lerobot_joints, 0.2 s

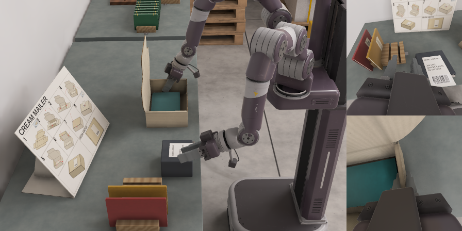R joints -6 33 43 87 14 -12 -8, 525 -150 32, 47 0 -88, 0 -100 0, 13. L joints 56 36 25 109 -66 -59 -5, 446 443 152, 89 -9 -45, -21 -95 -23, 39. Torso joints 718. Base. Camera 439 1548 1103, 3 -81 -58, -100 -1 -3
{"right_j1.pos": -6.0, "right_j2.pos": 32.9, "right_j3.pos": 43.3, "right_j4.pos": 87.1, "right_j5.pos": 13.6, "right_j6.pos": -11.6, "right_j7.pos": -7.8, "right_grip.pos": 14, "left_j1.pos": 55.8, "left_j2.pos": 36.4, "left_j3.pos": 24.8, "left_j4.pos": 108.8, "left_j5.pos": -66.3, "left_j6.pos": -59.0, "left_j7.pos": -5.1, "left_grip.pos": 41, "t1.pos": 717.5, "forward.pos": 0.0, "left.pos": 0.0, "turn_left.pos": 0.0}

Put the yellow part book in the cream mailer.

{"right_j1.pos": -6.0, "right_j2.pos": 33.2, "right_j3.pos": 42.8, "right_j4.pos": 87.0, "right_j5.pos": 14.3, "right_j6.pos": -11.1, "right_j7.pos": -8.4, "right_grip.pos": 0, "left_j1.pos": 59.0, "left_j2.pos": 40.5, "left_j3.pos": 19.7, "left_j4.pos": 104.7, "left_j5.pos": -68.8, "left_j6.pos": -54.0, "left_j7.pos": 15.7, "left_grip.pos": 41, "t1.pos": 717.4, "forward.pos": 0.0, "left.pos": -0.1, "turn_left.pos": 0.0}
